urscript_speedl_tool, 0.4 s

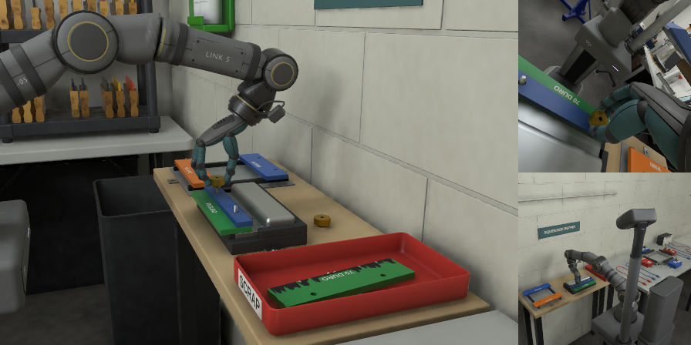R -76 270 910, 0 100 0, -99 0 -13, 19, tips 13 22 104, 20 54 106, 6 53 105. Base. Camera 342, 0 27 96, 100 0 0

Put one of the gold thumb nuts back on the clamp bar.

speedl(in_tool([0.001, 0.000, 0.014, 0.00, 0.00, 0.00]), a=5)
rq_move(241)
set_thumb([0.000, 0.000, 0.000])
set_index([0.000, 0.000, 0.000])
set_middle([0.000, 0.000, 0.000])
set_base([0.000, 0.000, 0.000])
